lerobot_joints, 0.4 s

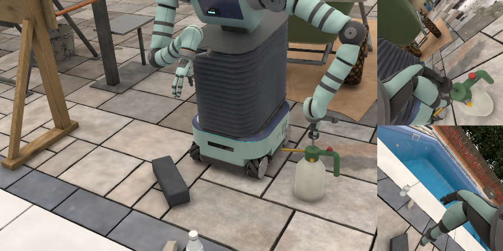R joints 53 13 -45 123 48 -144 112, 483 1 589, 0 0 -100, 100 0 0, 81, tips 13 -10 103, 18 89 104, 3 90 105. L joints 20 76 -57 95 -112 67 15, 199 428 341, 0 0 -100, 95 32 0, 37, tips 12 -15 104, 18 -65 106, 3 -64 106. Torso joints 19. Camera 1675 828 1301, -70 -49 -52, -53 85 -8
{"right_j1.pos": 53.0, "right_j2.pos": 12.6, "right_j3.pos": -45.1, "right_j4.pos": 122.9, "right_j5.pos": 48.1, "right_j6.pos": -143.9, "right_j7.pos": 112.4, "right_grip.pos": 100, "right_thumb_x.pos": 12.6, "right_thumb_y.pos": -10.4, "right_thumb_z.pos": 103.3, "right_index_x.pos": 17.8, "right_index_y.pos": 89.0, "right_index_z.pos": 104.3, "right_middle_x.pos": 3.4, "right_middle_y.pos": 89.7, "right_middle_z.pos": 105.3, "left_j1.pos": 19.9, "left_j2.pos": 75.9, "left_j3.pos": -56.8, "left_j4.pos": 95.2, "left_j5.pos": -112.0, "left_j6.pos": 66.9, "left_j7.pos": 14.7, "left_grip.pos": 46, "left_thumb_x.pos": 12.3, "left_thumb_y.pos": -14.7, "left_thumb_z.pos": 104.2, "left_index_x.pos": 17.6, "left_index_y.pos": -64.8, "left_index_z.pos": 106.0, "left_middle_x.pos": 2.9, "left_middle_y.pos": -64.3, "left_middle_z.pos": 106.4, "t1.pos": 19.4}

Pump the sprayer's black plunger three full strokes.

{"right_j1.pos": 53.1, "right_j2.pos": 12.5, "right_j3.pos": -45.2, "right_j4.pos": 122.7, "right_j5.pos": 48.1, "right_j6.pos": -144.0, "right_j7.pos": 112.4, "right_grip.pos": 100, "right_thumb_x.pos": 12.6, "right_thumb_y.pos": -10.3, "right_thumb_z.pos": 103.3, "right_index_x.pos": 17.8, "right_index_y.pos": 89.0, "right_index_z.pos": 104.3, "right_middle_x.pos": 3.4, "right_middle_y.pos": 89.6, "right_middle_z.pos": 105.3, "left_j1.pos": 22.9, "left_j2.pos": 66.8, "left_j3.pos": -58.9, "left_j4.pos": 82.1, "left_j5.pos": -112.3, "left_j6.pos": 66.8, "left_j7.pos": 9.3, "left_grip.pos": 46, "left_thumb_x.pos": 12.1, "left_thumb_y.pos": -15.4, "left_thumb_z.pos": 104.4, "left_index_x.pos": 17.6, "left_index_y.pos": -64.0, "left_index_z.pos": 105.3, "left_middle_x.pos": 2.9, "left_middle_y.pos": -64.2, "left_middle_z.pos": 105.4, "t1.pos": 19.2}
